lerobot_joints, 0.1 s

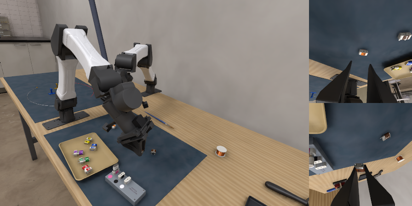R joints -3 21 97 27 69 -9, 518 -267 69, 54 33 -77, -29 94 20, 18. L joints 63 51 46 74 67 -84, 269 -167 55, -29 -31 -91, 54 -83 12, 36. Camera 813 -586 439, -57 71 -41, 76 65 8
{"right_j1.pos": -2.7, "right_j2.pos": 20.9, "right_j3.pos": 97.5, "right_j4.pos": 27.2, "right_j5.pos": 69.1, "right_j6.pos": -9.2, "right_grip.pos": 23, "left_j1.pos": 62.8, "left_j2.pos": 51.2, "left_j3.pos": 45.8, "left_j4.pos": 73.9, "left_j5.pos": 66.6, "left_j6.pos": -83.9, "left_grip.pos": 49}

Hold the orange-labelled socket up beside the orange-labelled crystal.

{"right_j1.pos": -3.7, "right_j2.pos": 17.4, "right_j3.pos": 103.7, "right_j4.pos": 21.9, "right_j5.pos": 66.3, "right_j6.pos": -6.1, "right_grip.pos": 10, "left_j1.pos": 63.1, "left_j2.pos": 53.3, "left_j3.pos": 43.2, "left_j4.pos": 74.7, "left_j5.pos": 65.9, "left_j6.pos": -85.9, "left_grip.pos": 49}
